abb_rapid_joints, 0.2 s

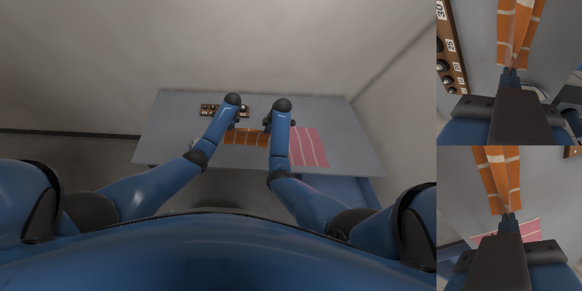R joints 4 25 90 0 -107 -90, 597 -247 901, 13 -1 -99, 99 -5 13, 3. L joints -26 38 67 -2 -100 -68, 610 -33 901, 9 0 -100, -99 6 -9, 4. Torso joints 677. Base. Camera 96 4 1586, 50 3 -87, 6 -100 0
T_ROB_R: MoveAbsJ [3.5,24.5,89.6,0.1,-106.5,-90.4], vmax, fine, tool0;
T_ROB_R: g_MoveTo 3.3;
T_ROB_L: MoveAbsJ [-25.9,37.9,67.0,-2.0,-100.5,-67.9], vmax, fine, tool0;
T_ROB_L: g_MoveTo 3.5;
Set_torso [677.1];
Set_base [0.0,0.0,0.0];

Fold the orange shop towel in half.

T_ROB_R: MoveAbsJ [3.5,24.0,96.1,0.1,-107.9,-90.4], vmax, fine, tool0;
T_ROB_R: g_MoveTo 3.5;
T_ROB_L: MoveAbsJ [-26.4,37.1,74.1,-3.4,-103.4,-68.0], vmax, fine, tool0;
T_ROB_L: g_MoveTo 5.3;
Set_base [-0.1,0.0,0.0];
